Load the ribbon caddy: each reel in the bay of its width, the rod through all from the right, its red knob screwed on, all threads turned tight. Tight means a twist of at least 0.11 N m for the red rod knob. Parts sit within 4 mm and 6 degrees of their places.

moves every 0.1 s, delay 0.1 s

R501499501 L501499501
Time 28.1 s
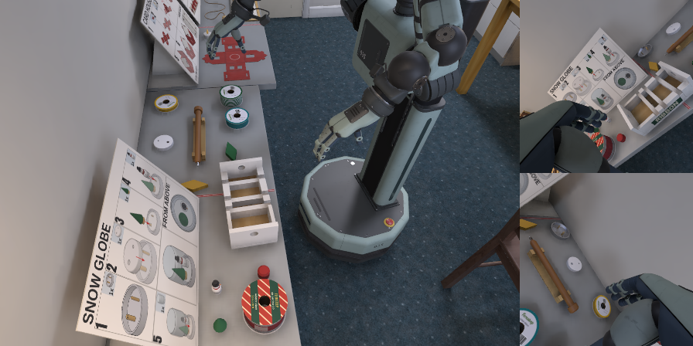C551 R478650494500600500404500471081t513490603i518589604m503590605r489590602e542582555 L546639386500600500595500530081t513510603i518411604m503411605r489410602e590572451

B502501504
B507504514
B513508527
B520512540
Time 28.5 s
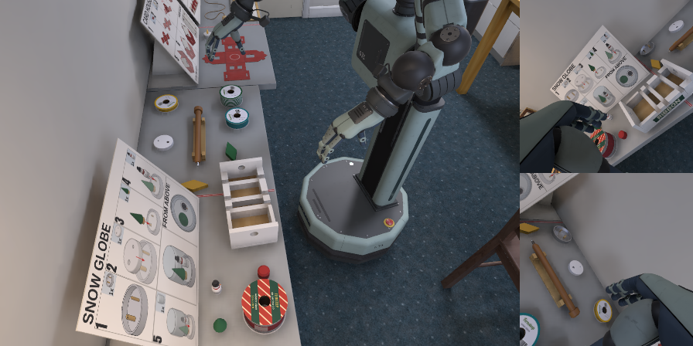C551 R478650489499600499405499468081t513490603i518589604m503590605r489590602e540582552 L548639383500600499595500532081t513510603i518411604m503411605r489410602e590572449

B526516552
B530520561
B533522568
B535523573
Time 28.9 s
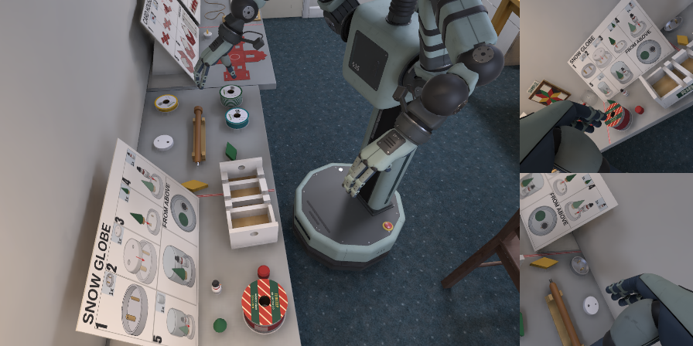C551 R473651455500600500412500453081t513490603i518589604m503590605r489590602e526582530 L560639362500600500588500548081t513510603i518411604m503411605r489410602e591572436

B536524575
B535524574
B534522570
B531520564
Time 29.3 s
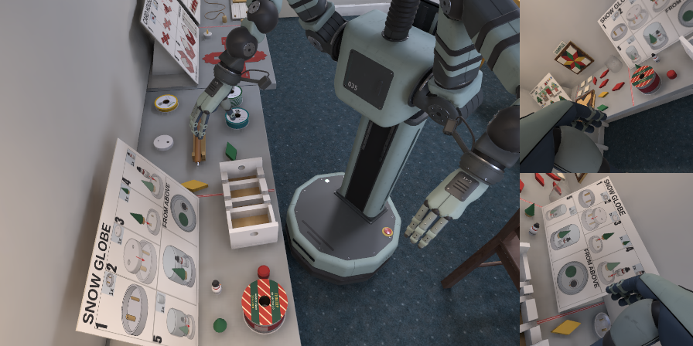C551 R478651408500600500424500434081t513490603i518589604m503590605r489590602e512582495 L583639337500600500575500566081t513510603i518411604m503411605r489410602e597572417

B527517556
B522514545
B516510533
B510506520
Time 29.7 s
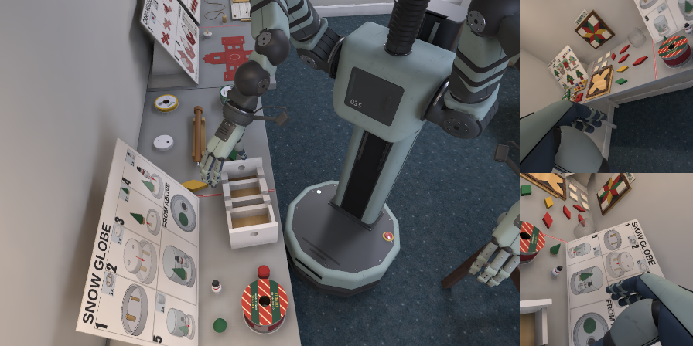C551 R487650377500600500436500423081t513490603i518589604m503590605r489590602e507581465 L602639323500600500564500577081t513510603i518411604m503411605r489410602e604572403

hold
hold
R500495503500499501500t500501500i500499500m500499500r500499500 B500500500
R501491500500497502500t500504501i500496501m500496500r500496500
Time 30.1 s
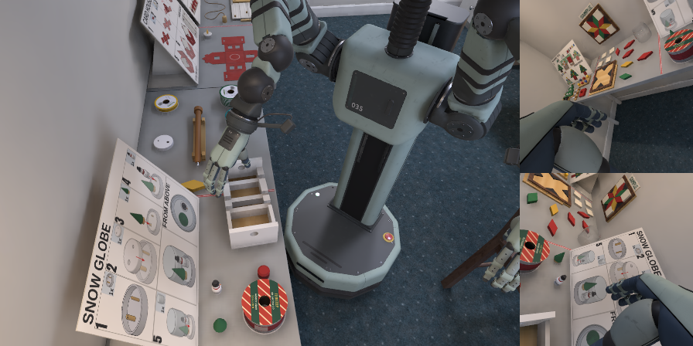C551 R488650373500600500438499422081t513490603i518589604m503590605r489590602e507581459 L605639322500600500562500578081t513510603i518411604m503411605r489410602e605572401

R504487495500494504500t500507501i500493501m500493500r500493500
R506485493500491506500t500509501i500491501m500490500r500491500
R509487490500488509500t500510500i500490500m500489500r500490500
R512491486500485511500t500511500i500490500m500489500r500489500
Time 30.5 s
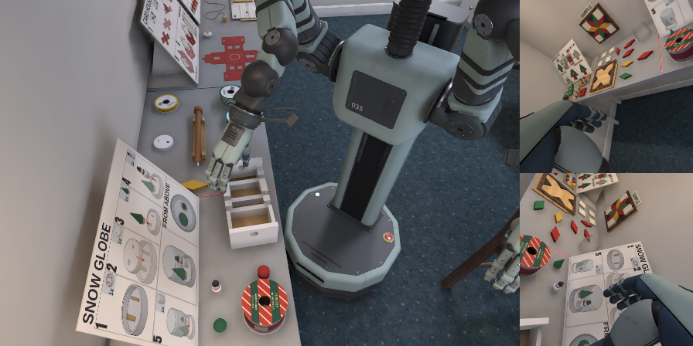C551 R490645370492600499447495416069t513498605i518580606m503580605r490581602e509580460 L605639321500600500562500579081t513510603i518411604m503411605r489410602e605572400

R516498480501481513500t500502500i500499500m500499500r500494500
R520505474501479515500t500514500i500493500m500495500r500494500
R522513471500478516500t500503500i500498500m500497500r500499500
R522518470500478516500t500503500i500497500m500495500r500498500
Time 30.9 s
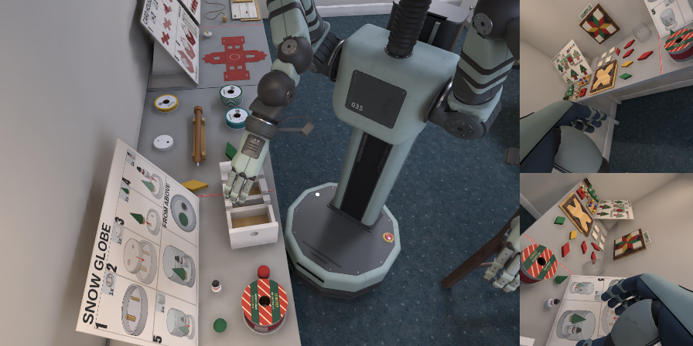C551 R498646358469595494479487403048t513511605i518571606m503572605r490571602e516580452 L605639322500600500562500579081t513510603i518411604m503411605r489410602e605572400

R522522470500478516500t500506499i500496499
R521526469500478516500t501517497i500490499m500495499
R521529468500477516500t500499500i500499500m500499500
R520531468500477516500t500492500i500504500m500501500
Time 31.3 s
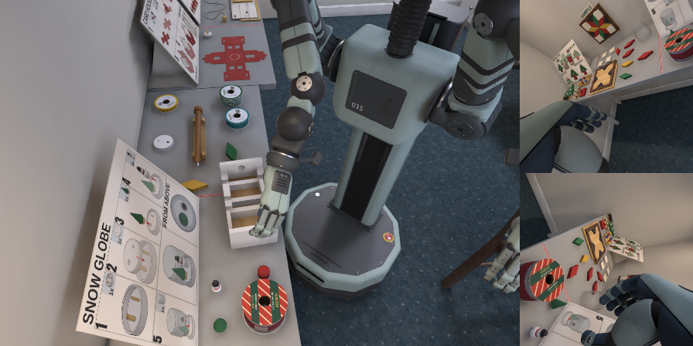C551 R506655346453587483511487401034t513520603i518564605m503568605r490571602e519583443 L605639322500600500562500579081t513510603i518411604m503411605r489410602e605572400

R518534468500478516500
R517536469500478516500t500495500i500502500
R514537471500478515500
R510535473500480514500e496535474
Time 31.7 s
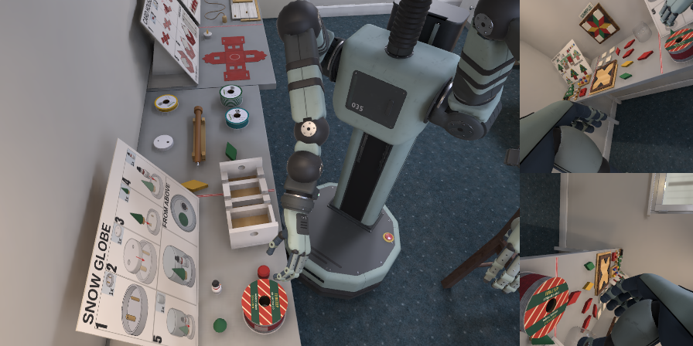C551 R513670331442574466545495411048t513509604i518570605m503570605r490571602e524594429 L605639321500600500562500579081t513510603i518411604m503411605r489410602e605572400

R505531479500483512500e489535480
R501526485500487509500e492529486
R499518491500491506500
R499510496500494504500
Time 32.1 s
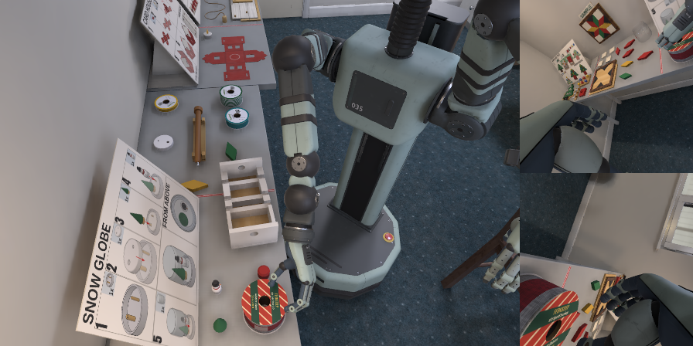C551 R515683321440564453565505424048t513509604i518569605m503570605r490571602e522607420 L605639321500600500562500579081t513510603i518411604m503411605r489410602e605572400

R499504500
R499501501
hold
hold
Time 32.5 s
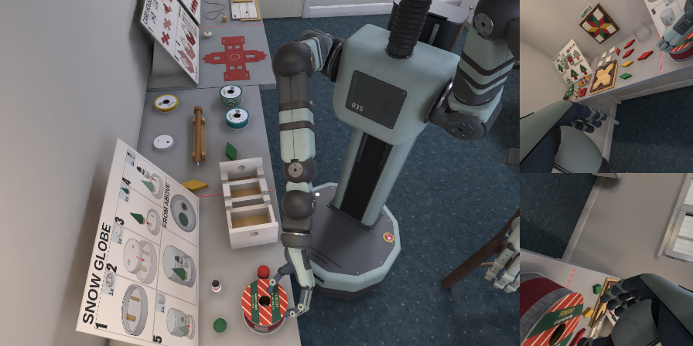C551 R515685320440563451567506426048t513509604i518569605m503570605r490571602e521610419 L605639322500600500562500579081t513510603i518411604m503411605r489410602e605572400

hold
hold
R500498502
R500498503
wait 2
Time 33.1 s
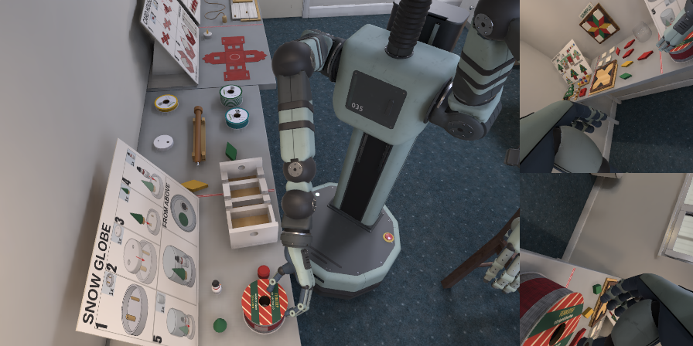C551 R515685320440563451567506426048t513509604i518569605m503570605r490571602e521610419 L605639322500600500562500579081t513510603i518411604m503411605r489410602e605572400

hold
R498501501
R497505500
R495510499
R494513498
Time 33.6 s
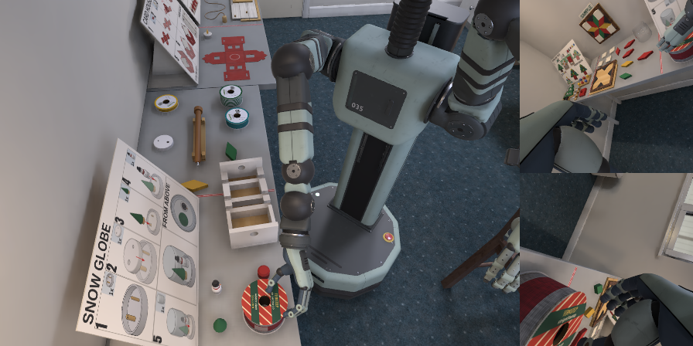C551 R514686320440563451567506426048t513509604i518569605m503570605r490571602e521611418 L605639322500600500562500579081t513510603i518411604m503411605r489410602e605572400

R494513498500499501500
R495513499e493516496
R497510499e491515498
R497508499e493513498
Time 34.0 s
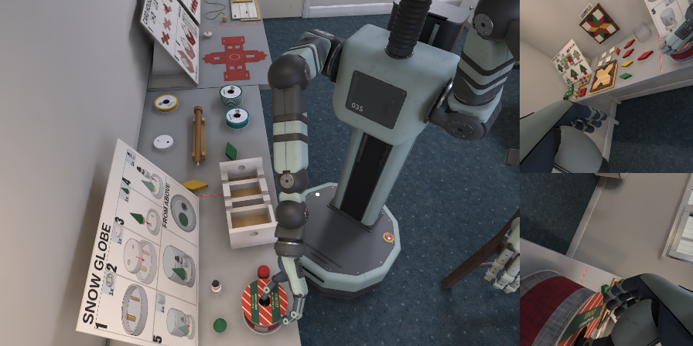C551 R512693318440563450568507427048t513509604i518569605m503570605r490571602e519616417 L605639321500600500562500579081t513510603i518411604m503411605r489410602e605572400

R498505500
R500503501
R500501501
hold
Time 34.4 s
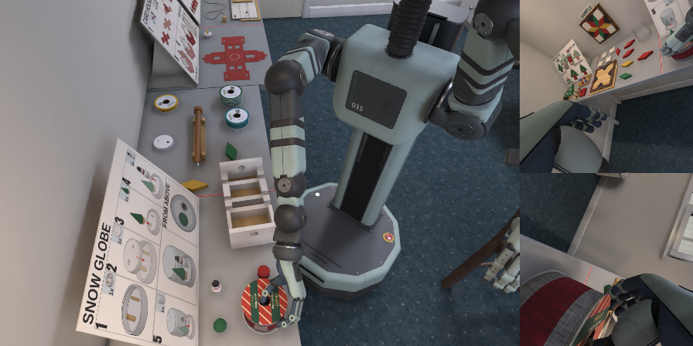C551 R511695318440562450568507427048t512509604i518569605m503570605r490571602e518619416 L605639322500600500562500579081t513510603i518411604m503411605r489410602e605572400

Rt501500501
hold
Rt501502500i500498500m500498500r500498500
Rt501506500i500495500m500495500r500495500
Rt501509500i500492500m500492500r500492500
R500499502499501500500t501510500i500499500m500490500r500490500
Rt501505499i500498500m500500499r500496500
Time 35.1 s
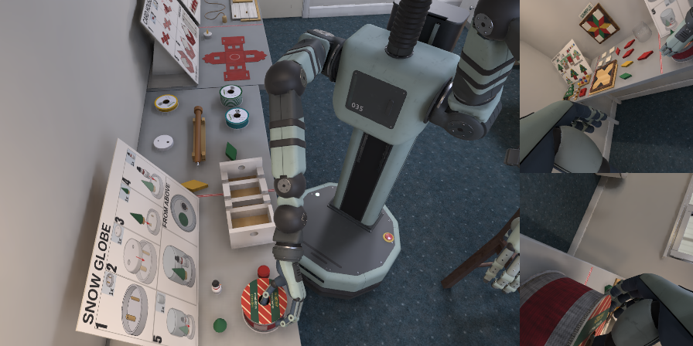C551 R511695318440562450568507427039t512514605i518565605m503565605r490566602e518619416 L605639322500600500562500579081t513510603i518411604m503411605r489410602e605572400

Rt501509498i500494499m500501499
R500499501t501511497i500493499m500499499
Rt501513497i500490498m500493499
Rr500496500
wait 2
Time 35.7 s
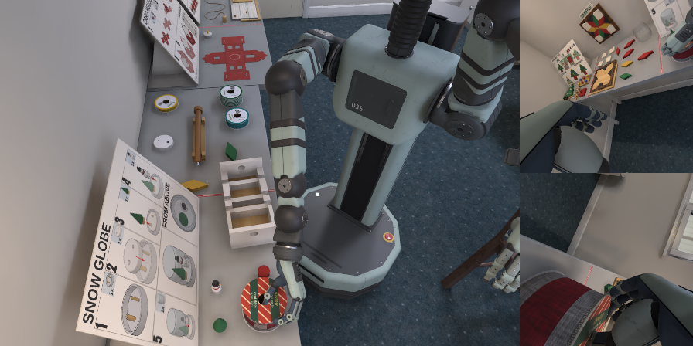C551 R511695318439562450567507426033t513518604i518564605m503563605r490561602e518619416 L605639322500600500562500579081t513510603i518411604m503411605r489410602e605572400

R500497502500501499500
R499495502499502497500
R499490504498504495500
R498486506497507493500
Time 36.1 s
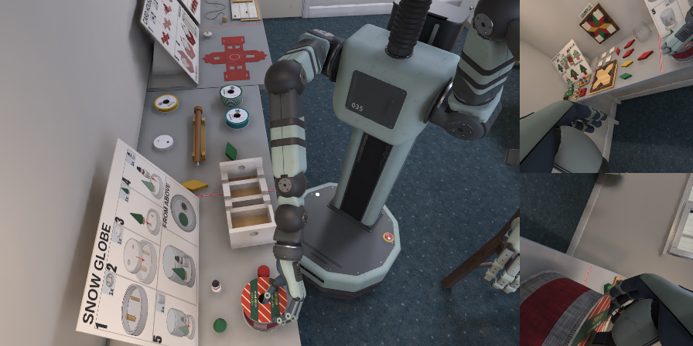C551 R511694318440563451566505425033t513518604i518564605m503562605r490558602e517619416 L605639321500600500562500579081t513510603i518411604m503411605r489410602e605572400

R496482510497510490500
R495479515496512487500t500515497i499490499
R493475520495515484500t500518496i499488499m500494499
R491473524494517483500t500520495i499487498
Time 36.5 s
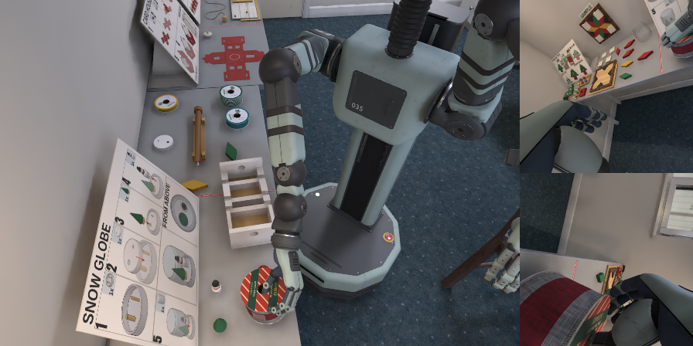C551 R510687322443570456555492417033t513518604i518564605m503562605r490558602e514613421 L605639321500600500562500579081t513510603i518411604m503411605r489410602e605572400

R490472528494517482500e478482525
R490473530493517481500i500487497m501493498
R489474531493518481500
R488476532493518481500
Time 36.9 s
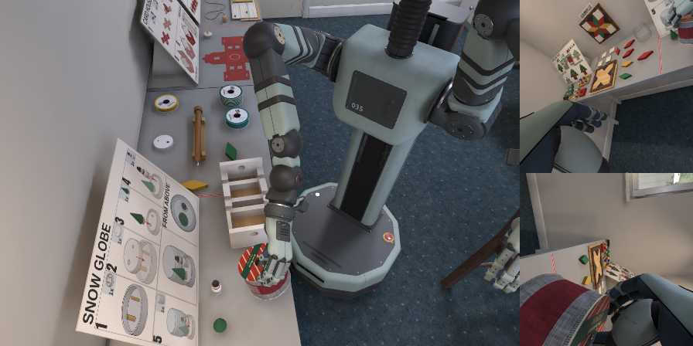C551 R506676333454580462527472408032t512518604i517563606m503562605r490558602e504604431 L605639322500600500562500579081t513510603i518411604m503411605r489410602e605572400

R488478533493517481500
R488480533493517481500
R488481534493518481500
R488483534492518481500
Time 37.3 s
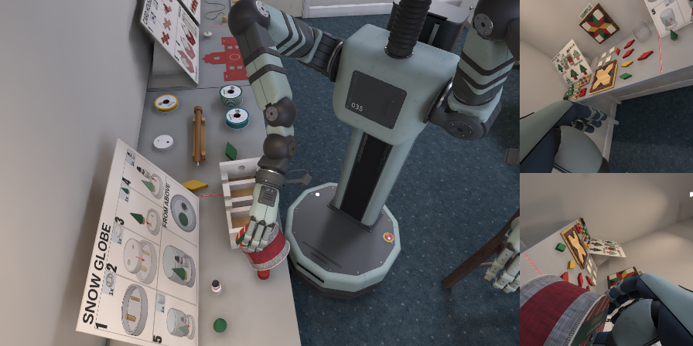C551 R501667347469588463493459409032t512518604i518563605m504562605r490558602e497599445 L605639322500600500562500579081t513510603i518411604m503411605r489410602e605572400

R488486534492517481500
R488489534492517481500e485500529
R488491533492517481500e486502528
R488494533492517481500
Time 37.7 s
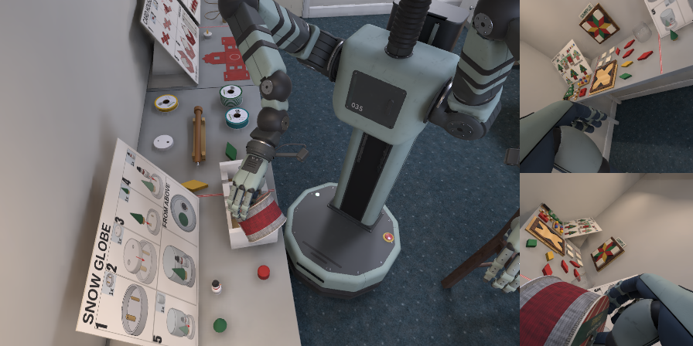C551 R496661362485590459457456421032t511518604i518563605m504562605r490558602e490596458 L605639322500600500562500579081t513510603i518411604m503411605r489410602e605572400

R489499533491517481500t503519494
R490504532491517481500
R491510530491517481500
R491517528491517481500
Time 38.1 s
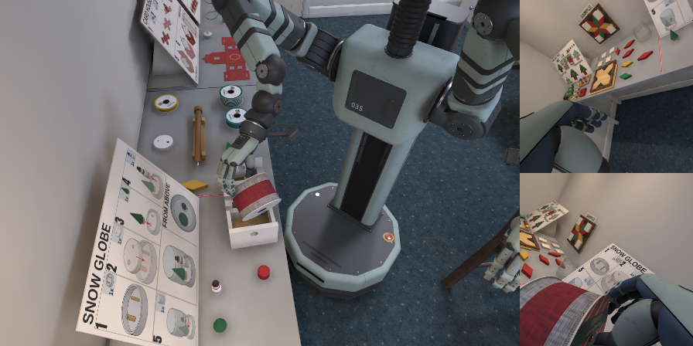C551 R491660375499586449428464441032t511518604i518563605m504562605r490558602e485598470 L605639322500600500562500579081t513510603i518411604m503411605r489410602e605572400

R492527525491517482500
R494535521492515484500
R496536514493512488500e488522493
R498532508495508492500e490522490
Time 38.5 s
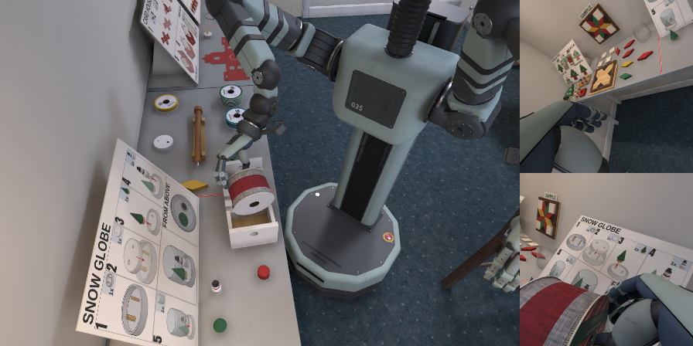C551 R488672386507578437409480465032t512518604i518563605m504562605r490558602e481604473 L605639322500600500562500579081t513510603i518411604m503411605r489410602e605572400

R501523504497505495500t504519495e493517492
R501514502499503497500e495512495
Re498505498
hold
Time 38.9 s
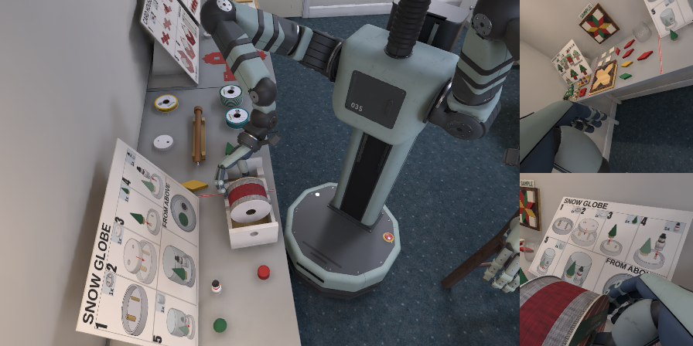C551 R487683387508574433404487474032t513518604i518563605m504562605r490558602e477612470 L605639322500600500562500579081t513510603i518411604m503411605r489410602e605572400

hold
hold
hold
R501500500
R502500499499500500500
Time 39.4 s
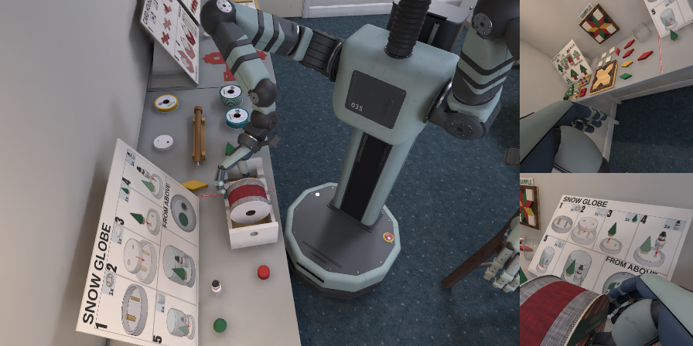C551 R487683387508574433404487474032t513518604i518563605m504562605r490558602e478611470 L605639322500600500562500579081t513510603i518411604m503411605r489410602e605572400

hold
hold
hold
R502499500499500501500
R502499500499500502500
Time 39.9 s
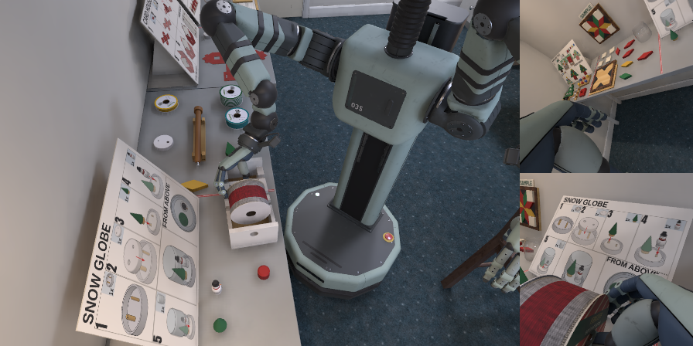C551 R487683387508573432404487474032t513518604i518563605m504562605r490558602e477612469 L605639322500600500562500579081t513510603i518411604m503411605r489410602e605572400

R503500499497501504500
R503501498495501505500
R504502497495501507500
R504502497494502507500
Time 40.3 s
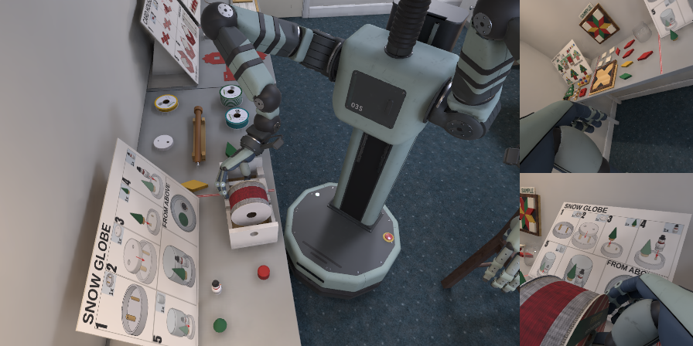C551 R488683386504570429405481476032t513518604i518563605m504562605r490558602e478612465 L605639322500600500562500579081t513510603i518411604m503411605r489410602e605572400

R504502497495502506500e520503450
R505501497496501505500e527501447
R505499497496500504500e534493452
R502498498e539486462
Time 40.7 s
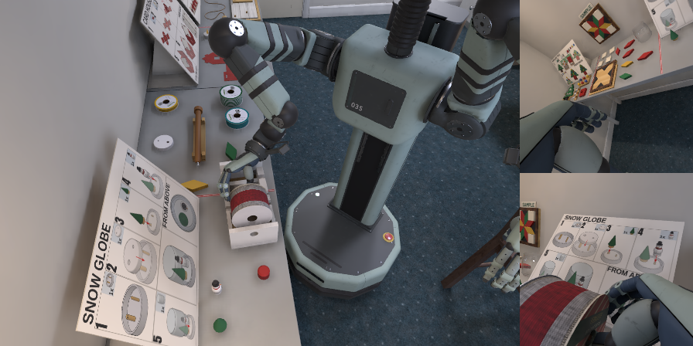C551 R489684384496566425407470479032t513518604i518563605m504562605r490558602e486612445 L605639322500600500562500579081t513510603i518411604m503411605r489410602e605572400

R499497501499501501500e527489479
R499498502e511497493
R500500502500501500500e502501498
hold
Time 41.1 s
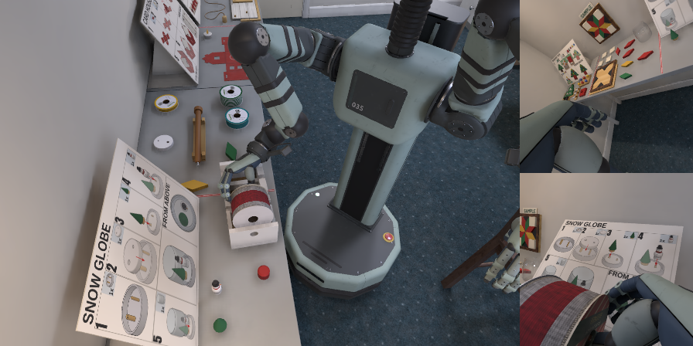C551 R489683384494564423407468480032t513518604i518563605m504562605r490558602e497608435 L605639322500600500562500579081t513510603i518411604m503411605r489410602e605572400

hold
hold
hold
R502501502
